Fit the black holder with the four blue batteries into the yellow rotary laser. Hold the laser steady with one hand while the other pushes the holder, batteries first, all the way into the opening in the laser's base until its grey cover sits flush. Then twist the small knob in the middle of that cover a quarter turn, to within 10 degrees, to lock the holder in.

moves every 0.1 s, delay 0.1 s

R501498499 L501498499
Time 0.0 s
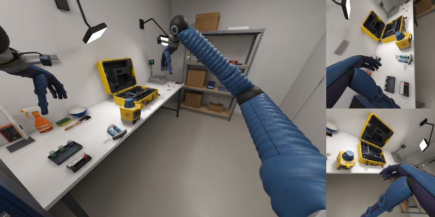C530 R506535426500600500467500594116t515473639i523611642m506611642r489611637e607554367 L397550340500600500533500406116t515527639i523389642m506389642r490388637e318545243

hold
Rr500488501
Rr499450491
Ri501500500r500428464
Rr502438437
Rr502471445
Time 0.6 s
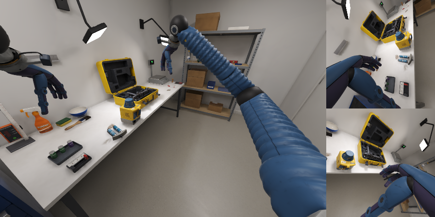C530 R506535426500600500467500594116t515473639i523611642m506611642r489560626e607554366 L397550340500600500533500406116t515527639i523389642m506389642r490388637e318545243

hold
Rr501500491
hold
R500499498
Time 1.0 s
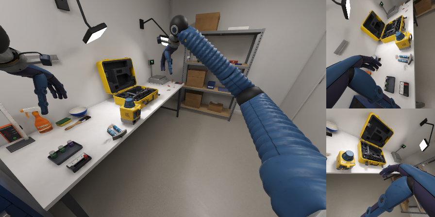C530 R506535426500600500467500594116t515473639i524611642m506611642r491531572e607554366 L397550340500600500533500406116t515527639i523389642m506389642r490388637e318545243

R497500498499500501500
R493503497498500503500
R489506495497499506500e498505501
R484509493495499508500e498505501
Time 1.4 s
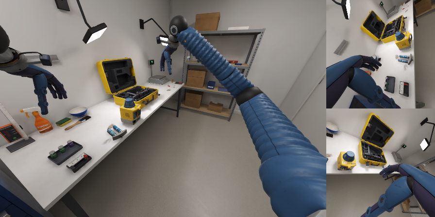C530 R504535426498600498467501594116t515473639i524611642m506611642r491531571e606555367 L397550340500600500533500406116t515527639i523389642m506389642r490388637e318545243

R480510491493500510500e498507501
R475514488491500513500e497513502
R471514486489500515500e497513502
R468515484486500517500e496514502
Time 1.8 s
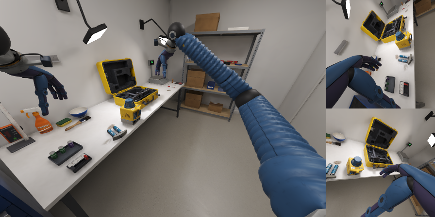C530 R495541422485598489466505594116t515473639i524611642m506611642r491531571e606557367 L397551340500600500533500406116t515527639i523389642m506389642r490388637e318545243

R465513480483501518500e495515502
R463512476480502520500e497516501
R461513474476503521500e497519501
R461508473473505522500e496520501
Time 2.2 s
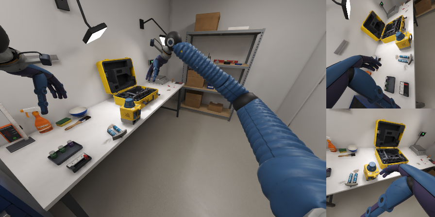C530 R479546413461586468464518592116t515473639i524611642m506611642r491531571e605563367 L397550340500600500533500406116t515527639i523389642m506389642r490388637e318545243

R461505472469506522500e494525501
R463500471465506522500e496524500
R465498473460507522500e495524500
R469494477456508521500e496527499
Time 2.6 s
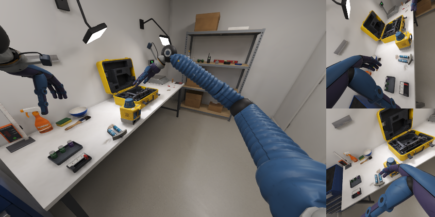C530 R462547401436550442462544581116t515473639i524611642m506611642r491531571e604571367 L397550340500600500533500406116t515527639i523389642m506389642r490388637e318545243

R472490482452509520500e496529498
R476488489449509518500e497529497
R480488496446509517500e495529497
R484491504445509517500e498530495
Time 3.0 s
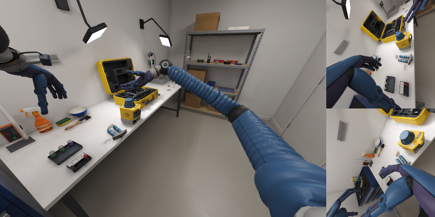C530 R449541393423488438453576545116t515473639i524611642m506611642r491531571e603580367 L397550340500600500533500406116t515527639i523389642m506389642r490388637e318545243

R489495509448509517500e501528494 L501499499
R494497512456510516500e504524493
R498499513463511515500e505520493
R501500513467512513500e505516494
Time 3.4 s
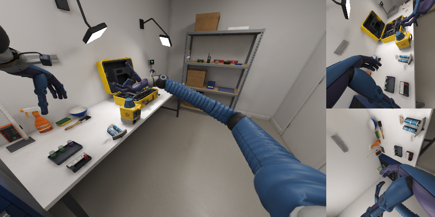C530 R443536398426438476437577494116t515473639i524611642m506611642r491531571e604590364 L397551340500600500533500406116t515527639i523389642m506389642r490388637e318545243

R503501516467513512500e504512495
R504502520463512511500e502509497
R504504525455510511500
R503513529446507512500
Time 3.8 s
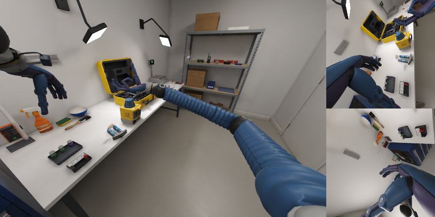C530 R444535408438425523422556473116t515473639i524611642m506611642r491531571e607594362 L397550340500600500533500406116t515527639i523389642m506389642r490388637e318545243

R502520529442505513500
R501527525442503513500
R500532519444502512500e492503502
R499535513446503512500e492501503
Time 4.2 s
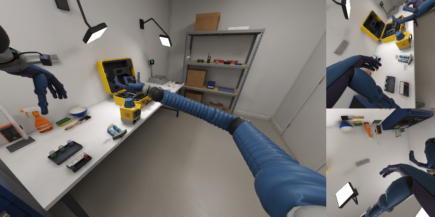C530 R446546423452458577413510452116t515473639i524611642m506611642r491531571e605596363 L397550340500600500533500406116t515527639i523389642m506389642r490388637e318545244

R498536506449504511500e492500503
R497538500451504510500e492501503
R497537494454505510500e492500503
R498537489456506509500e493501502
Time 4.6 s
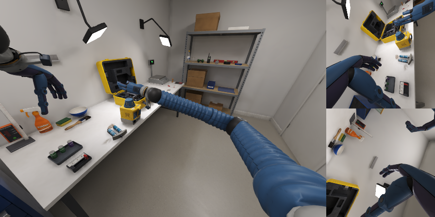C530 R445564428459516590413463467116t515473639i524611642m506611642r491531571e602596364 L397550340500600500533500406116t515527639i523389642m506389642r490388637e318545243

R498534486459506507500e493500502
R499531484462506506500e493500502
R500529482465506505500e494500502
R500525481468507503500e494499503
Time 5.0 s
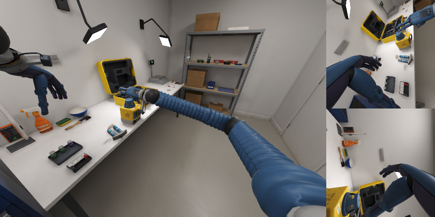C530 R444583422461560570418443503116t515473639i524611642m506611642r491531571e600597364 L397551340500600500533500406116t515527639i523389642m506389642r490388637e318545243

R501521481471507502500e495500502
R501518481475506502500e495502501
R501515482478505501500e496500501
R501512484482505501500e495500502
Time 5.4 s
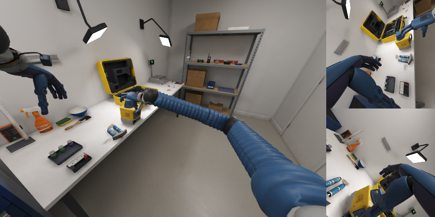C530 R444594413464583543422448534116t515473639i524611642m506611642r491531571e598597365 L397551340500600500533500406116t515527639i523389642m506389642r490388637e318545243

R501509487485504500500e496500502
R502507489488503500500e496501501
R502503492492503500500e496499501
R502501494495502500500
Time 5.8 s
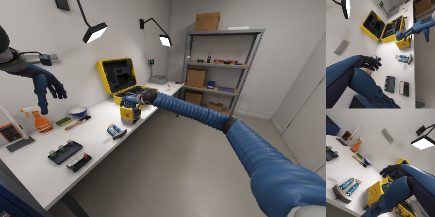C530 R444599406465590525425457550116t515473639i524611642m506611642r491531571e597596365 L397550340500600500533500406116t515527639i523389642m506389642r490388637e318545243

R501500497
hold
hold
hold
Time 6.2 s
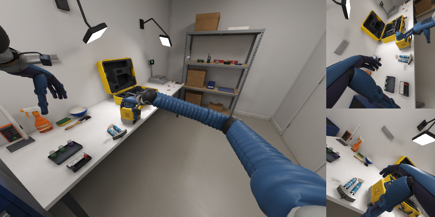C530 R444600405466591521425460553116t515473639i524611642m506611642r491531571e597596365 L397550340500600500533500406116t515527639i523389642m506389642r490388637e318545244

hold
hold
R502497499
R503496498
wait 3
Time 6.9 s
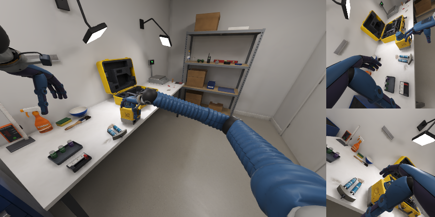C530 R444600405466591521425460553116t515473639i524611642m506611642r491531571e598596365 L397550340500600500533500406116t515527639i523389642m506389642r490388637e318545244

R497504500t500502501i500498500m500498500 L503500505500499500500t500498501i500502500m500502500r500502500
R493512501501499501500t500505502i500495500m500494500 L505503513500498500500t500499500m500501500r500505500
R486523502501498501500t500508502i500492500m500491500 L507508525500497500500t500490503i500506501m500503500
R481531504501497501500t500510502i500490500m500490500 L510511535500496500500t500501500i500501500m500501500r500501500
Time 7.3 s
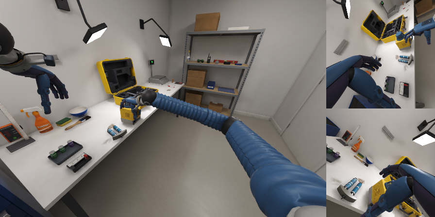C530 R443602405465591522425459552116t515475639i524608642m506609642r491531571e596597366 L398551343500600500534500406116t515525639i523391642m506390642r490391637e319545246

R476539504502497501500t500510501i500489500m500490500 L512513543500495501500t500499501i500502500m500503500r500501500
R474542504502497502500t500508503i500489500m500489500e479525497 L513515548500494501500e518502541
R473544504502497502500t500510500i500489500m500489500e479525496 L514515549501494500500m500502500r500501500e520502541
R473543504502496502500t500509500i500490500m500489500e478524495 L514515549501493500500e521504540
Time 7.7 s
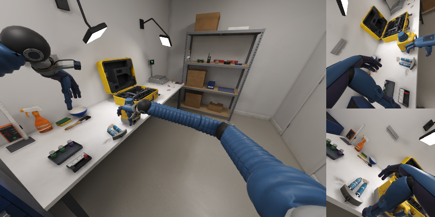C530 R433617407463590522424457549093t515487642i524595642m506595642r491531571e589606364 L402557360500600499541499409115t515524640i523394642m506393642r490393637e325546260

R475539503503497502500t500508499i500490500m500489500e479523495 L514516549501493501500e523505541
R479533503502497502500t499506500i500489500m500489500 L514516549501494501500e524506540
R485524501i500489500m500489500 L514517549501494500500e526507540
R491513501501499501500t500507499i500495500m500495500 L513515550501493500500e528505538
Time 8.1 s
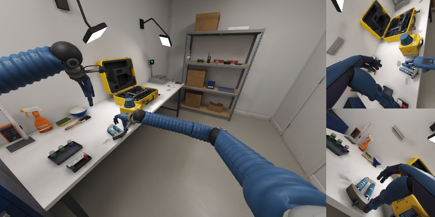C530 R422635408460589522422454544072t515494644i524581642m506581642r491531571e581615363 L407565380500600499549499413114t515523640i523394642m506394642r490393637e334547277

R496506499501499501500t500505501i500495500m500495500 L513516550501493500500e529505537
Rt500507501 L514515550501494501500
Rt500509501i500497500 L514514550502494501500
Rt500504500i500497499m500498499 L513517549501494501500
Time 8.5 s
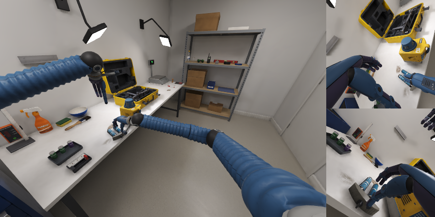C530 R419639409459588522422453542055t515503644i524573642m506573642r491531571e579617362 L412572401500600499557499418114t515522640i523394642m506394642r490393637e346549292

Rt501516502i499490498m500491497r500501497 L512517550501493500500
Rt500501500i499500500m501500500r500501500 L513516550501493500500e539504533
Rt500505500i500499500m500499500r500500501e498504500 L513516549502494500500
Rt500495499i501505501m500505502 L512514549502494500500
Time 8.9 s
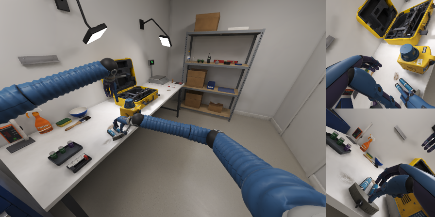C530 R419640409459588522422453542036t515516645i523566641m506567640r491532569e579617361 L417580422500600499565499424114t515522640i523394642m506394642r490393637e360551306

L512517549501494500500
R500496500 L512514549501493501500e554502532
Ri500501500 L512514546501493501500
L511513544502494501500
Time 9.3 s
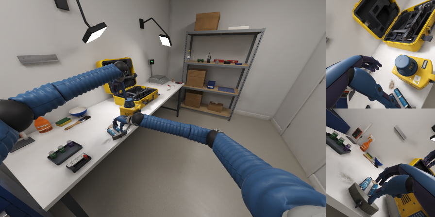C530 R419639408459588522422453542045t515511644i524571642m506572642r491532571e579617361 L422587443500600498571499430114t515522640i523394642m506394642r490393637e379552318

L509512539502494500500
L507510533502495500500
L504506523501496500500
L502503514501497501500
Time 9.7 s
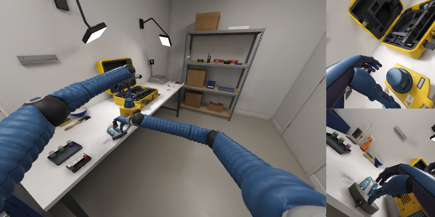C530 R419639408459588522422453542046t515511644i524572642m506572642r491532571e578617361 L426592460500600499577499436114t515522640i523394642m506394642r490393637e401553328

L500500506
hold
hold
hold
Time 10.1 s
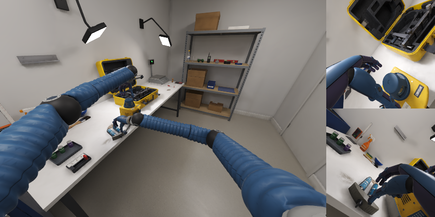C530 R419639408459588522422453542046t515511644i524572642m506572642r491532571e578617361 L427594464500600499579500438114t515522640i523394642m506394642r490393637e409553330

hold
hold
L500497497
R498498498 L499496496
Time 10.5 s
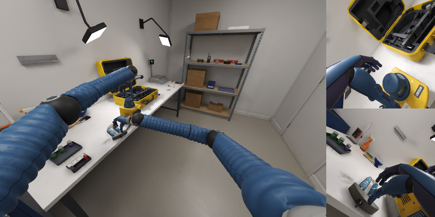C530 R419639408459588522422453542046t515511644i524572642m506572642r491532571e578617361 L427594464500600500579500438114t515522640i523394642m506394642r490393637e409554330

hold
hold
R499499499
hold
hold
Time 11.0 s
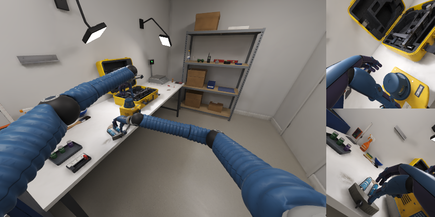C530 R419639408459588522422453542046t515511644i524572642m506572642r491532571e578617361 L427593464500600500579500438114t515522640i523394642m506394642r490393637e408553330

R500500499 L499500497
R500503499 L499504497
R500509499 L499510498
R500514499 L499516498
R500517500500501500500 L499521498
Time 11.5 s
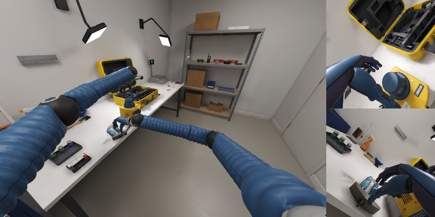C530 R419641408459588522422453542046t515511644i524572642m506572642r491532571e578619361 L427596464500600500579500438114t515522640i523394642m506394642r490393637e407555330

R500519500 L498524498e504514500
R499517499 L499524497501500499500e502513502
R499514498 L499522497
R499510498 L499518498
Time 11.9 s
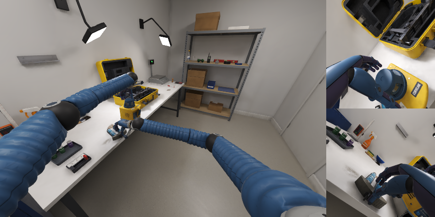C530 R419649409459588522423453543046t515511644i524572642m506572642r491532571e578623358 L426606464500600500579500438114t515522640i523394642m506394642r490393637e406560329

R500505499 L499512498
R500502499 L500505498
hold
L499498498
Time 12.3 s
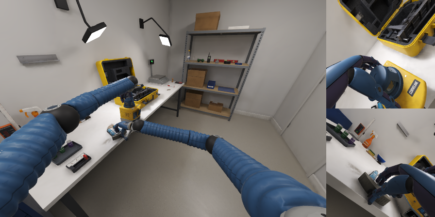C530 R419652409459588523423453543046t515511644i524572642m506572642r491532571e578625357 L426612463500600500579500438114t515522640i523394642m506394642r490393637e405563329

Rt500502500i500498500m500498500 Lt500498501i500502500m500502500r500502500
Rt500505500i500495500m500495500 Lt500495501i500504500m500505500r500505500
Rm500495500 Li500504500m500505500r500505500
Rt500505500i500495500m500495500 Lt500496500i500504500m500505500r500505500
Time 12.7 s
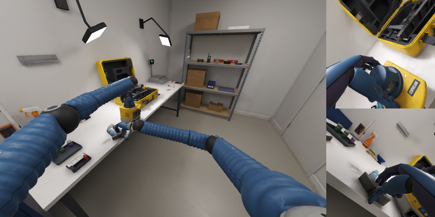C530 R419652409459588522423453543039t515514644i524568642m506569642r491532571e578625357 L426612464500600500579500438107t515519642i523397642m506397642r490397637e405563329

Rt500505500i500495500m500495500 Lt500497500i500504500m500505500r500505500
Rt500505500m500495500 Lt500496500i500505500m500505500r500505500
Rt500501500i500495500m500495500 Lt499497500i500505500m500505500r500505500
Rt500499500i499500500m500495500 Lt499497501i500505500m500505500r500505500
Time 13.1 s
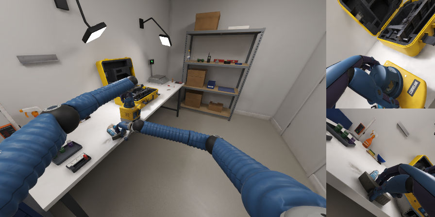C530 R419652409459588522423453543030t515519644i524564642m506563642r491532571e578625357 L426612463500600500579500438096t516514642i523402642m506403642r490403637e405563329

Rm500495500 Li500505500m500505500r500505500
Rt501509501i499496499m500497498r500500499 Lt500498501i500499500m500499500r500505500
Rt501523500i499489497m500491495r500500496 Lt500500502i500499500m500499500r500505500
Rt502527499i499487496m500489494 Lt500496499r500505500
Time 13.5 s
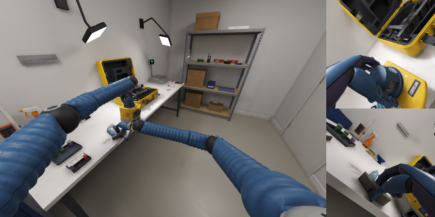C530 R419652409459588523423453543028t515519645i523563642m506561643r491532570e578625357 L426612464500600500579500438092t515511643i523404642m506405642r490409637e405563329

Rr500500496 Lt500495498r500505500
Rm499487494r500501496 Lt500500501r500505500
Rt502527499i498487495m499486493 Lt500504502r499500500
Rm499485493r500501497 Lt500499499r500499500
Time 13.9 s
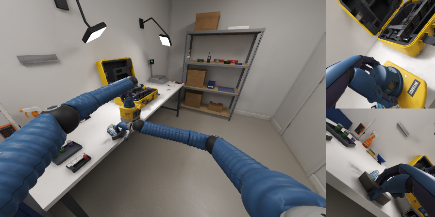C530 R419652409459588522423453543026t514521644i524562642m507562643r491532564e578625357 L426612463500600500579500438091t515510644i523403642m506404642r490414637e405563329

Rt503528499i498486495r500501497 Lt500495498
Rt503529499i498485495m499484493r500501497 Lt500501500
Rt503530498m499484492r500501497 Lt501499502i500501500r500497500
Rr500501497 Lt501484505i499509501m500505500
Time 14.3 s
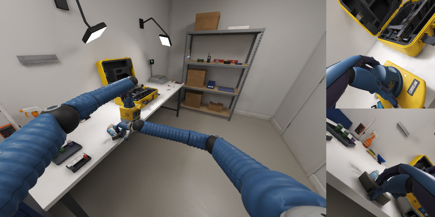C530 R419652409459589522423453543026t514521645i524563642m507562643r491534561e578625357 L426612463500600500579500438093t515511643i523403642m506403642r490412637e405563329

Rt503531498i497484494m499483492 Lt501471504i499516500m500509499
Rr499502498 Lt501464503i499520499m500511499r500502500
Rt504533498i497483494 Lt501469503i499520499m500511499r500503500
Rm499482491 Li499521499m500512499r500503500
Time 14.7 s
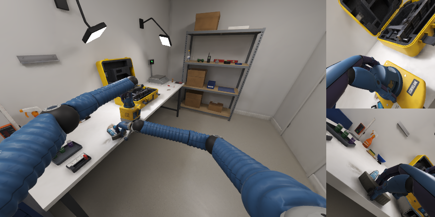C530 R419652409459588522423453543026t514521644i524562642m507562643r491535558e578625358 L427612463500600501578501438084t514503645i523404642m506404642r489410637e404563329

Rt504534497i497483493 Li499523499m500514499r500502500
Rt504535497 Lm500514498r500501500
Lt502472502r500499500
hold
R499494499
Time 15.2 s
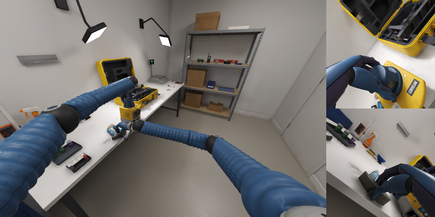C530 R419652409459588522422453543026t514521644i523562642m507562643r490536557e578625358 L426612464500600501579501438083t514503645i523405643m505405642r489410638e405563329

R499487499e499492504 Li498521499m500512499r500502500
R499480499
R500477499
R500483498 Lt503470503r500500499
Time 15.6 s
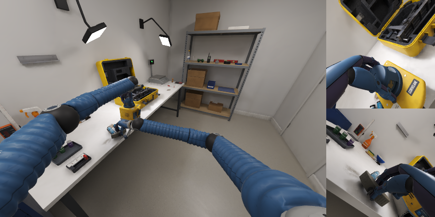C530 R419648409459589522422454543026t515521644i523563642m507561643r490536557e578622359 L427612464500600501578501438084t514504645i523404643m505404642r489411638e404563329

R500489499501500501500
hold
hold
R501497499
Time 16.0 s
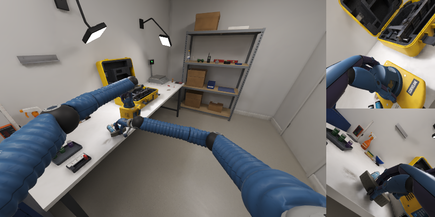C530 R419645409459588523423453543026t515521644i523563642m507561643r490536557e578620360 L427612464500600501578501438084t514503645i523404643m505404642r489410637e404563329

R505495500501499501500t504535497i498481493m499484492
R512493502501498501500
R523492505501496501500m498486494
R534492506501495501500
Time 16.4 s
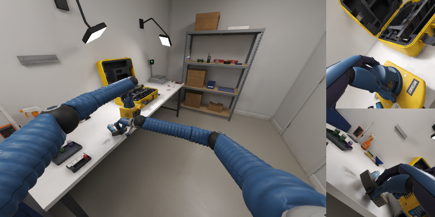C530 R422644410458588522422453541022t515523645i523561642m507558641r490536557e581619360 L427612463500600501578501438084t514503645i523404643m505404642r489410637e404563329

R546494506501494501500
R553494504501494501500
R556495503501494500500e552465496 Lt504471503r500501501
R556496502501493500500t504536496m500488495 L498499499
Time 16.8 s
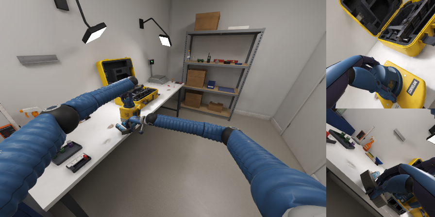C530 R441642412456588520419452534022t515522645i522561643m506557641r490536557e598610359 L426612463500600501578501438084t514503645i523404643m505404642r489410637e404563329

R556496503501493501500
R556496503501493501500
R553497507501493501500e538479485
R548498512501493500500e528500483
